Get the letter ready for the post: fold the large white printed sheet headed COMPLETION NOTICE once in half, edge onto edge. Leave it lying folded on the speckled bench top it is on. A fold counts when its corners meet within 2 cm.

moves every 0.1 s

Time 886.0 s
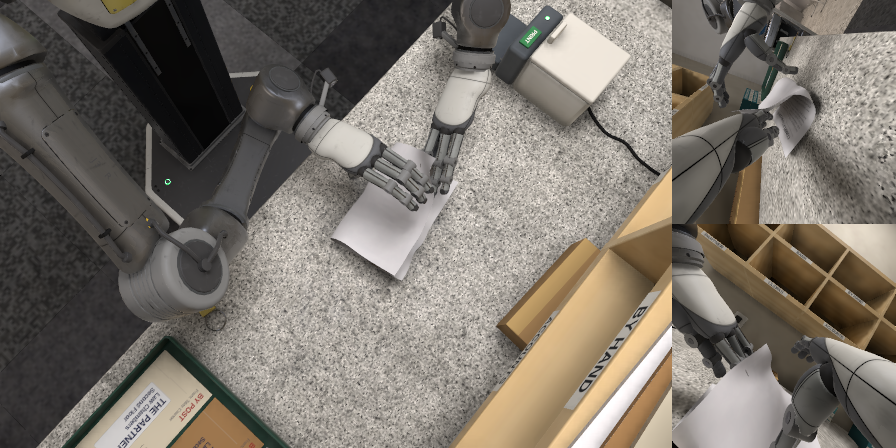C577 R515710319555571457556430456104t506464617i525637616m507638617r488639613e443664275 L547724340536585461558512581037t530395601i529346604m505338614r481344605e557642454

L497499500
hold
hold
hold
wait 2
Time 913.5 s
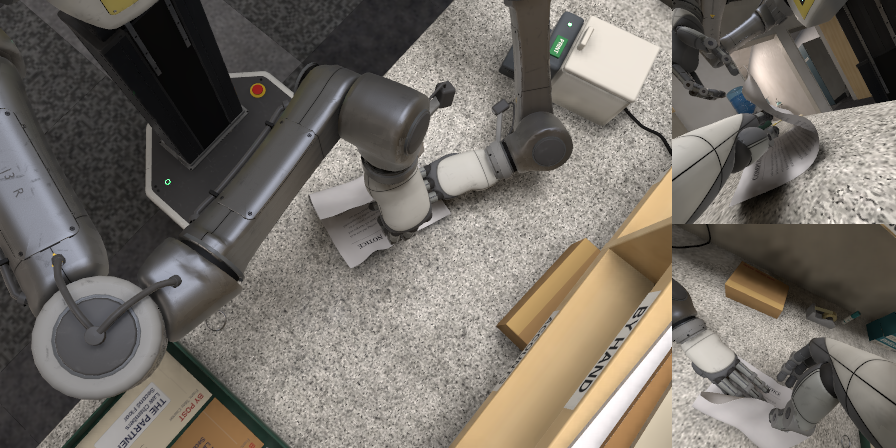C577 R513688308482592533544538419040t514523634i525579635m506578635r489579631e441621256 L527734325450586492579550537039t530395601i529345605m505335610r481344605e550658402

R501504495503498501500 L495503505509504503500
R500503496504499502500 L496502505508503503500
R500502498 L497500503506502502500
hold
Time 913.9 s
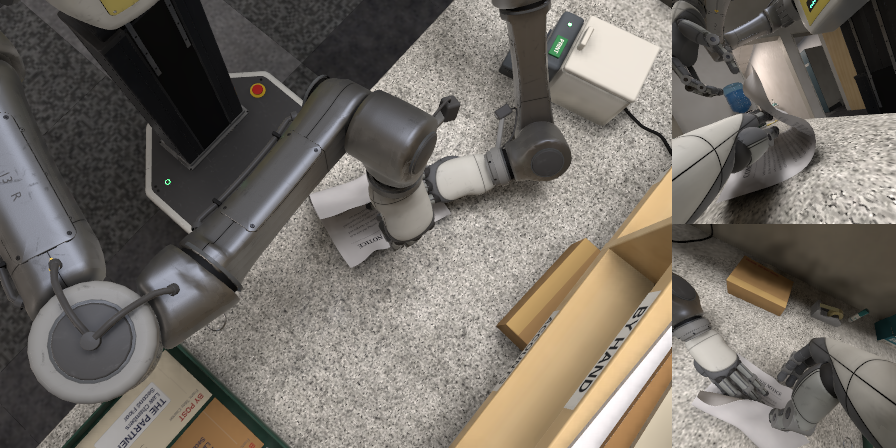C577 R513689307479591537544543421040t514523634i525579635m506579635r489579631e440622256 L526735326446584503578549539039t530395601i529345605m505335610r481344605e547659397

hold
hold
hold
L499499501
L499499502
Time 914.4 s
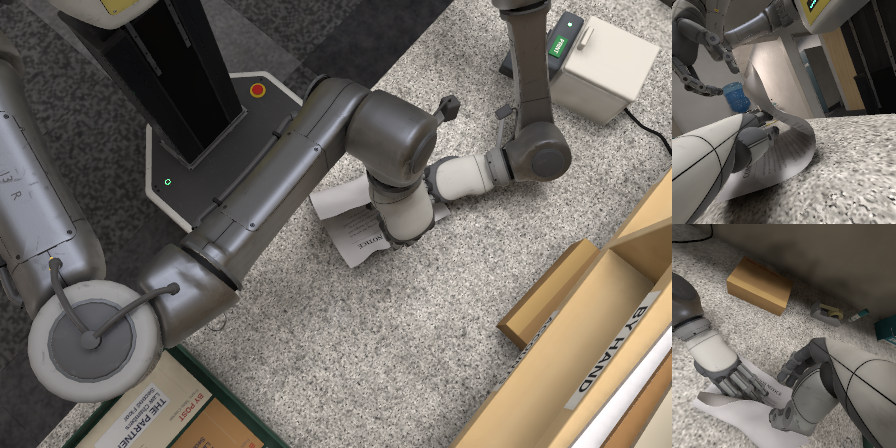C577 R513689307479591537544542421040t514523634i525579635m506579635r489579631e440622256 L526735326446584503578549539039t530395601i529345605m505335610r481344605e547659397

hold
hold
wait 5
L499499501
R498502501501499501500r500498500e500500500
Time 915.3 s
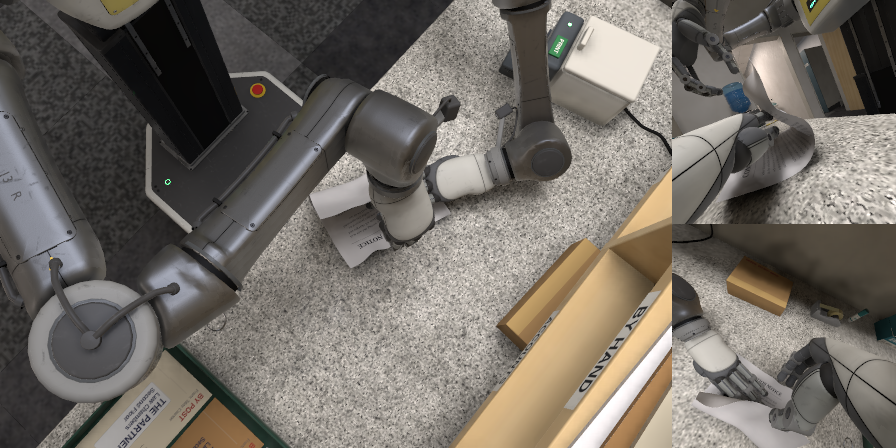C577 R513689307479591537544542421040t514523634i525579635m506579635r489579631e440622256 L526735327446584503578549539039t530395601i529345605m505335610r481344605e547659397

R498508501504499502500t500505500i500497500m500499500e499503500
R497513502506500503500t500501500i500499500r500499500
R497514503506500503500t500501500i500499500r500499500
R497513503506500503500t500505499i500496499m500497499r500497500
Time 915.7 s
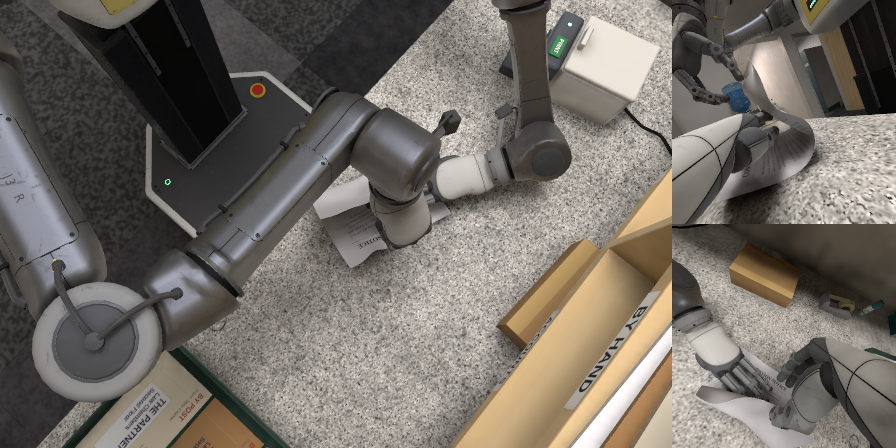C577 R512695308475586544543550425037t514525634i525577635m506578635r489577631e439625256 L526735327446584503578549539039t530395601i529345605m505335610r481344605e547659397

R497512504505500503500t500502500i500497500m500497500r500498500
R496511504503500502500i500499500m500500501r500498500
R496510505t500504500i500498500m500499500
R496509506t500501500i500499500m500498500
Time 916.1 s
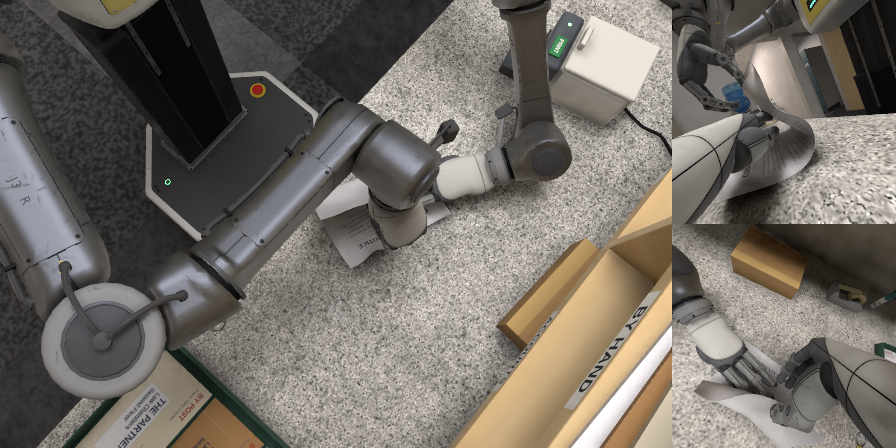C577 R511700310473584547541555427030t515529634i525574635m506576635r489575631e439628256 L526735327446584503578549539039t530395601i529345605m505335610r481344605e547659397

R496509506t500502500i500498500
R496508506t500498500i500500501
R496507506
R496505506
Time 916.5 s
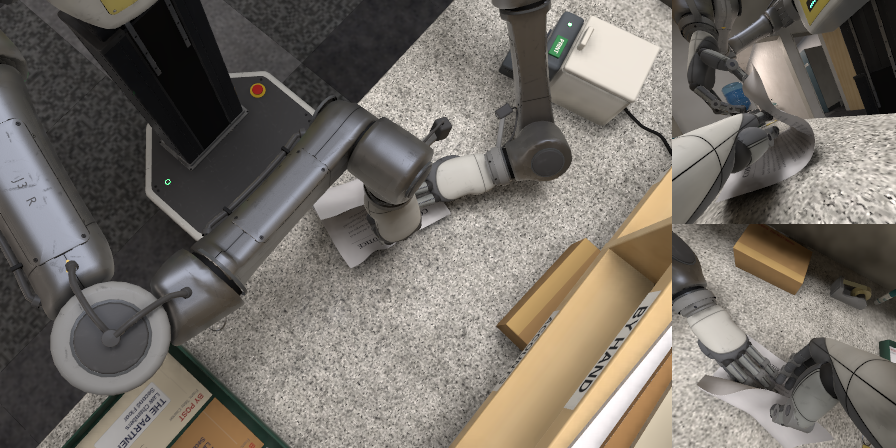C577 R510703312473584547541555427030t515528634i525574636m506574635r489575631e439631257 L526735327446584503578549539039t530395601i529345605m505335610r481344605e547659397

Ri500500499
hold
hold
Rt500502500i500496500m500497500r500498500
Rt501504500m500495500r500496500
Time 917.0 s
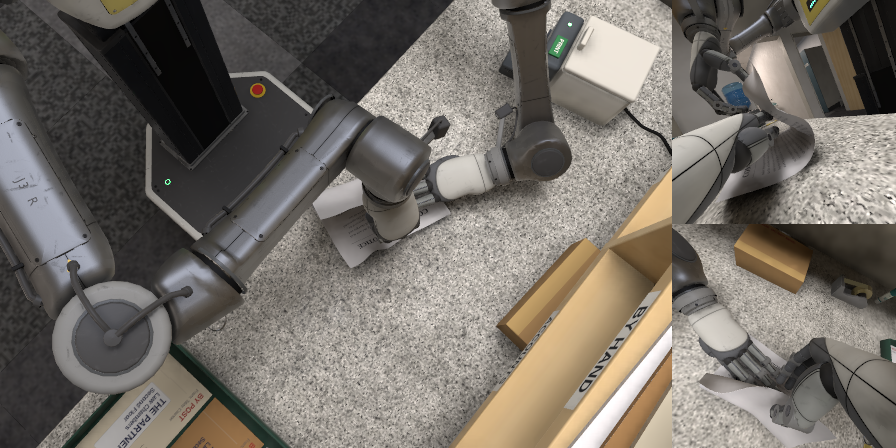C577 R510704312473584547541554427029t515528634i525572635m506573635r489574631e439632257 L526735327446584503578549539039t530395601i529345605m505335610r481344605e547659397

Ri500496500m500495500r500496500
Rt501503500i500496500m500495500r500496500
Rt500503500i500496500m500495500r500496500
Rt500503500i500496500m500495500r500496500
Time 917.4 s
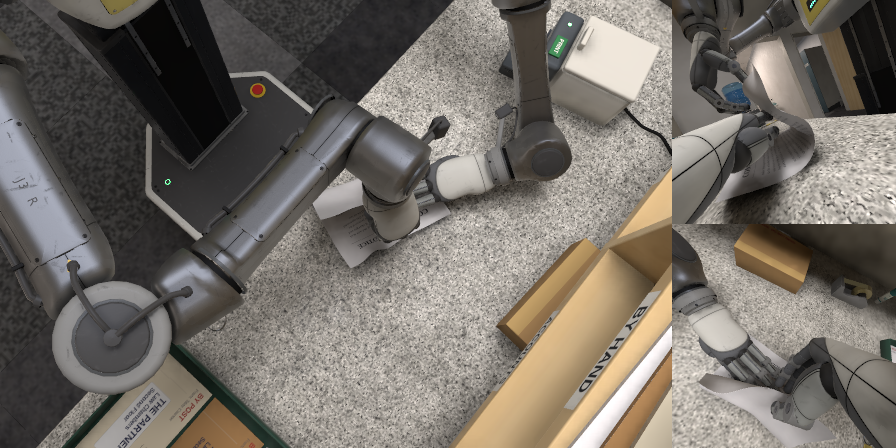C577 R510703312473584547541554427018t516532634i525567635m506567635r489569631e439632257 L526735327446584503578549539039t530395601i529345605m505335610r481344605e547659397

Rt500503500i500496500m500495500r500496500
Rt500503500i500496500m500495500r500496500
Rt500503500i500496500m500495500r500496500
Rt501503500i500495500m500495499r500496500
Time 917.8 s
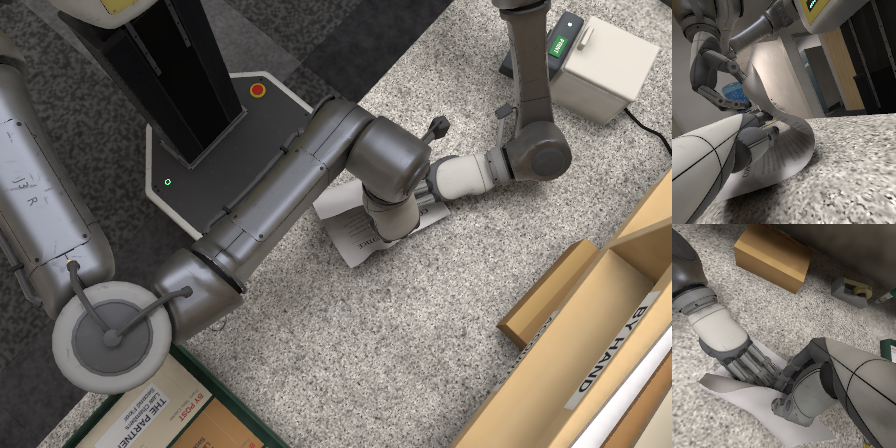C577 R510703312473584547541554427009t516536634i525562635m506560636r489563631e439632257 L526735327446584503578549539039t530395601i529345605m505335610r481344605e547659397

Rt501503500i500495500m500495499r500496500
Rt501503500i500495500m500496500r500496500
Rt501503501i500495500m500496501r500496500
Rt501504500i500495499m500496500r500495500
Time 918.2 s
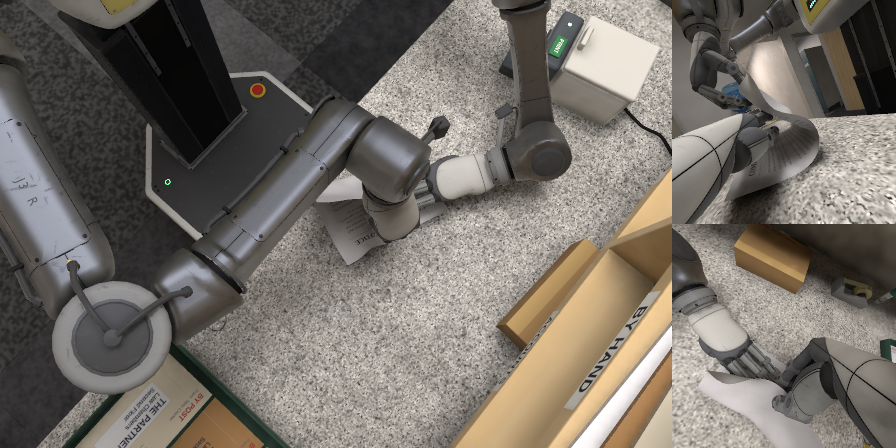C577 R510703312473584547541554427000t517539634i525556636m506555636r489558631e439632257 L526735327446584503578549539039t530395601i529345605m505335610r481344605e547659397

Rt501505500i500495499m500496500r500495500
Rt501506500r500495500
Rt501507500
Rt501507498i498496499m500496498r500498500
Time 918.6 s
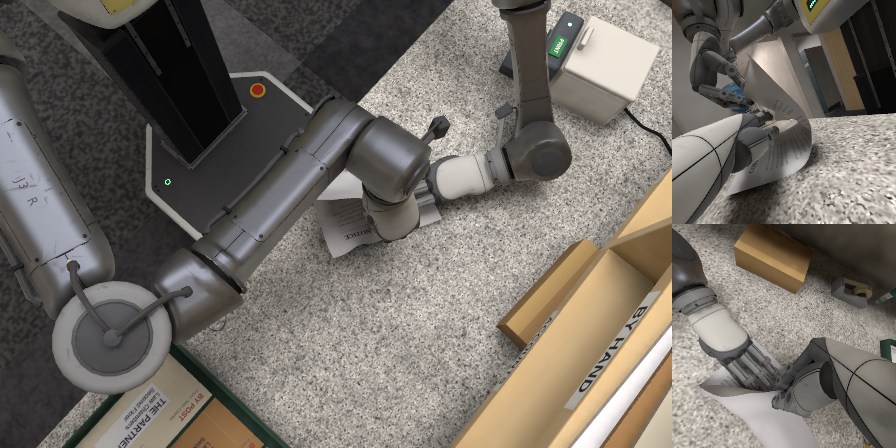C577 R510703312473584547541554427000t517540636i526554636m507554637r489552631e439632257 L526735327446584503578549539039t530395601i529345605m505335610r481344605e547659397

Rt502513496i498493497m500495497
Rt502517494i497490496m499494496
Rt502517494m499494497
Rt502516495
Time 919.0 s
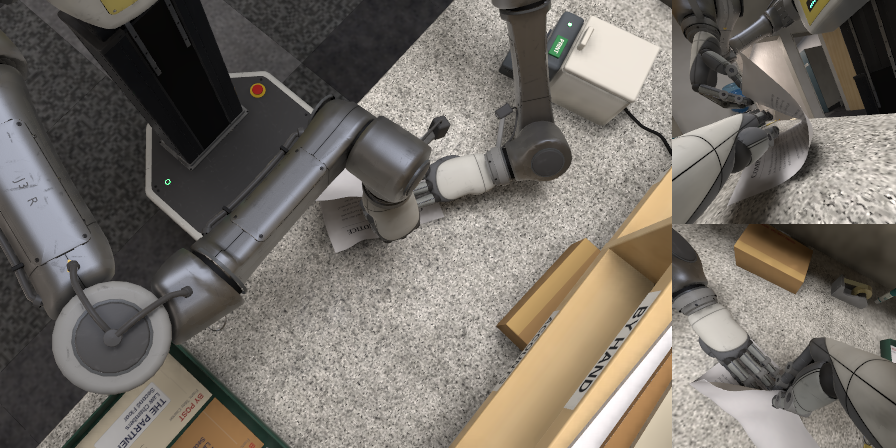C577 R510703312473584547541554427000t517541635i526554636m506553636r489552631e439632257 L526735327446584503578549539039t530395601i529345605m505335610r481344605e547659397

Rt502516495
Rt502516495
Rt502516495
Rt502516495
Rt502516495
Rt502516495 L500499501499498497500
Rt502516495 L504498500496495492500
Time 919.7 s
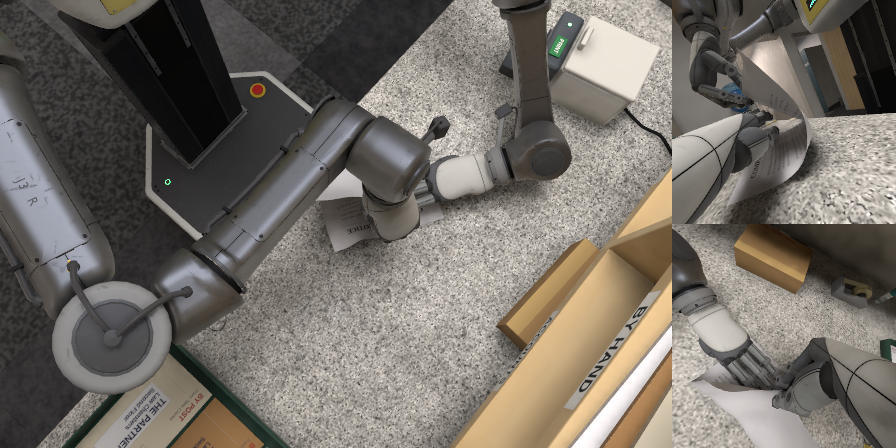C577 R510704312473584547541554427000t517541636i526554636m507553637r489552631e439632257 L526735327448585502579548539039t530395601i529345605m505335610r481344605e547659398

Rt502516495 L508495501494492488500
Rt502516495 L510494502493490487500
Rt502516495 L511493503493490487500
Rt502516495 L510494504494490487500
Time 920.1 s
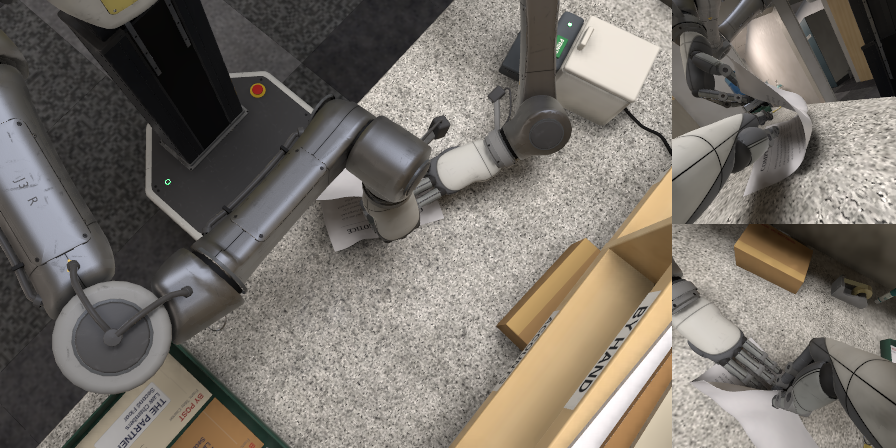C577 R510703313473584547541554427000t517541636i526554636m507553637r489552631e439632257 L531734326465593489581536546039t530395601i529345605m505335610r481344605e555652411

Rt502516495 L510493504494490487500
Rt502516495 L510493505493490487500
Rt502516495 L510492506493491487500
Rt502516495 L510493507495491487500
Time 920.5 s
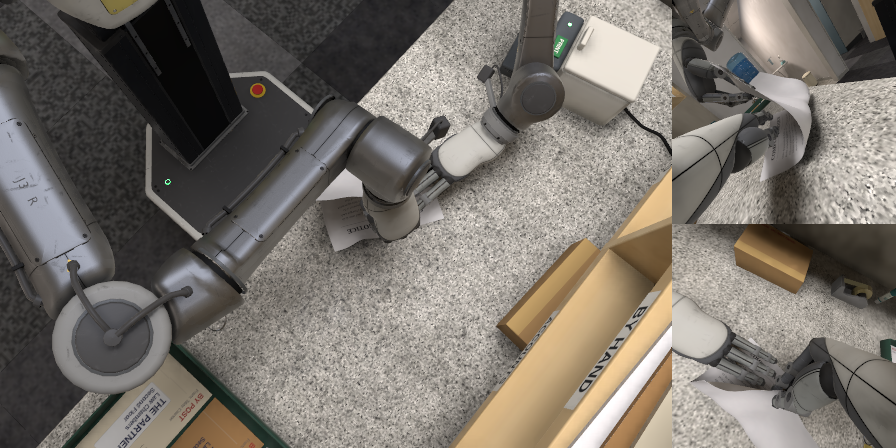C577 R510703312473584547541554427000t517541636i526554636m507553637r489552631e439632257 L537732328486596477580525555039t530395601i529345605m505335610r481344605e559646424

Rt502516495 L510492507497492487500
Rt502516495 L511491507498492487500
Rt502516495 L512489509498492487500
Rt502516495 L512489510498492487500
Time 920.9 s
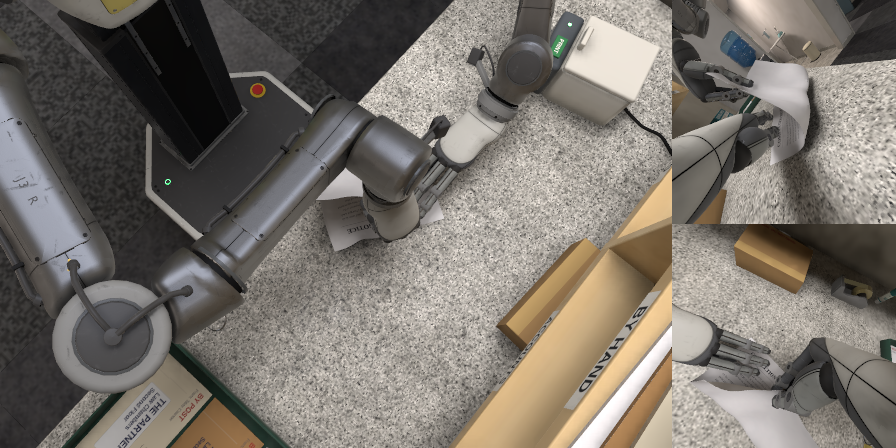C577 R510704313473584547541554427000t517541636i526554636m507553637r489552631e439632257 L543729331508596473576512564039t530395601i529345605m505335610r481344605e562638431

Rt502516495 L512489512498492487500
Rt502516495 L511488512498492487500
Rt502516495 L510488513499493487500
Rt502516495 L509489514501493489500
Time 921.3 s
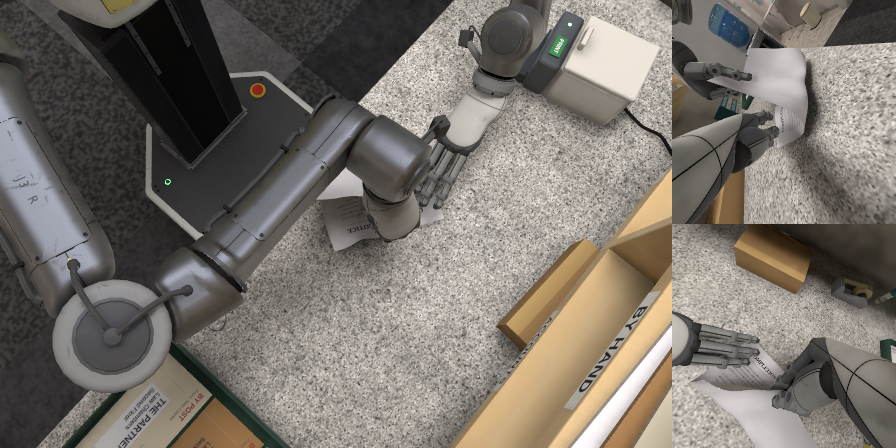C577 R510703313473584547541554427000t517541636i526554636m507553637r489552631e439632257 L549724336529592473569500572039t530395601i529345605m505335610r481344605e564625434

Rt502516495 L509489514502493490500
Rt502516495 L509488515502493491500
Rt502516495 L509488517502493491500
Rt502516495 L509488519503493491500
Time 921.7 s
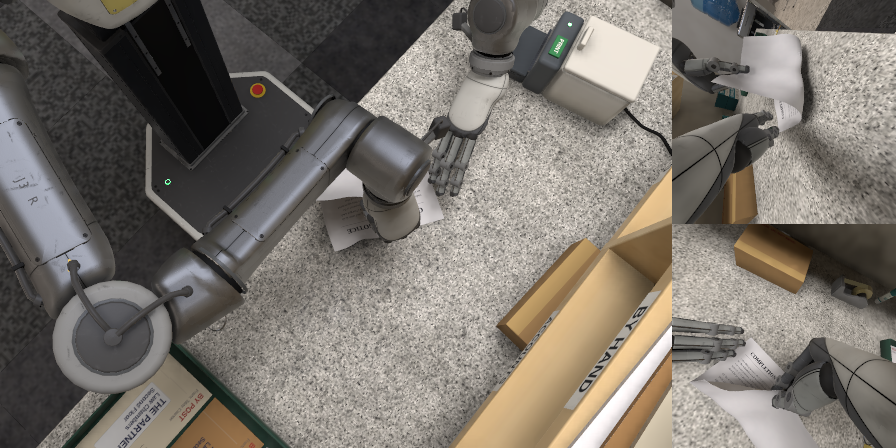C577 R510704312473584547541554427000t517541636i526554636m507553637r489552631e439632257 L554720343544587479560489579039t530395601i529345605m505335610r481344605e566608428

Rt502516495 L508488519503493490500
Rt502516495 L508488520502492490500e497476488
Rt502516495 L506490517502494492500e498485497
Rt502516495 L503494510502497496500e499494499
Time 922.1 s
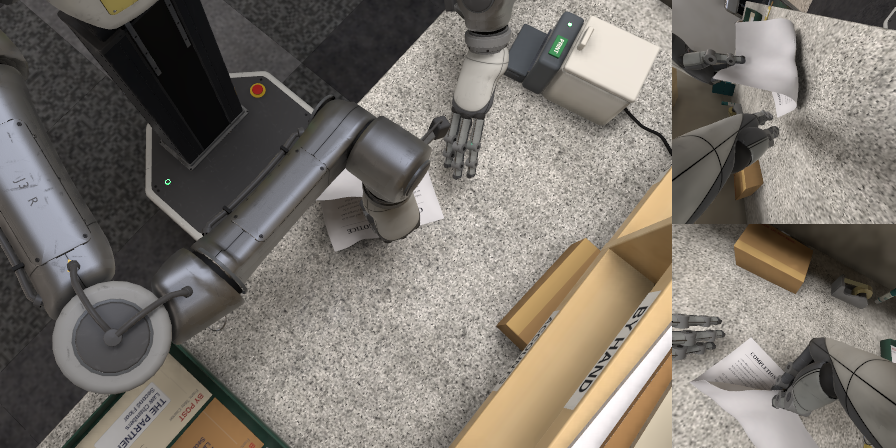C577 R510704312473584547541554427000t517541636i526554636m507553637r489552631e439632257 L558715351556582486550480584039t530395601i529345605m505335610r481344605e565597424

Rt502516495 L500497503
Rt502516495
Rt502516495
Rt502516495
